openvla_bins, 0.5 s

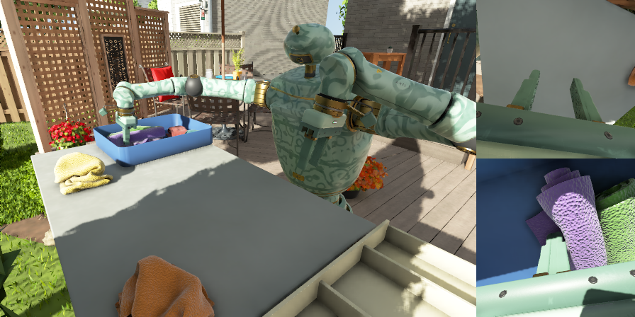R -484 -73 1192, -13 91 39, -65 -37 66, 0. L 164 9 635, -23 90 38, -70 12 -70, 45. Base. Camera 1232, 1 -92 -39

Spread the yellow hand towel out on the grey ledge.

132 98 111 127 130 129 46 128 128 128 128 128 128 104 128 128 128
